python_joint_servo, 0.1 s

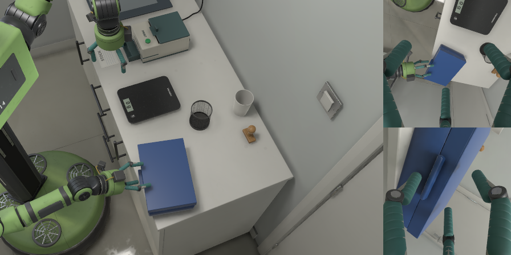R joints 25 27 -59 95 -160 25 -127, 519 36 88, 61 65 -46, -40 75 53, 78. L joints -15 125 34 130 -54 80 -128, 330 249 393, 0 0 -100, 0 100 0, 102. Torso joints 873. Camera 784 -448 1480, -11 46 -88, 92 37 8
right.servo_j([0.443, 0.464, -1.038, 1.656, -2.792, 0.428, -2.211])
right.gripper.move(0.078)
left.servo_j([-0.254, 2.180, 0.591, 2.269, -0.948, 1.393, -2.240])
left.gripper.move(0.102)
torso.move(0.873)

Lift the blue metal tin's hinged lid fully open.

right.servo_j([0.486, 0.421, -1.059, 1.597, -2.769, 0.442, -2.217])
left.servo_j([-0.253, 2.181, 0.592, 2.271, -0.947, 1.392, -2.239])
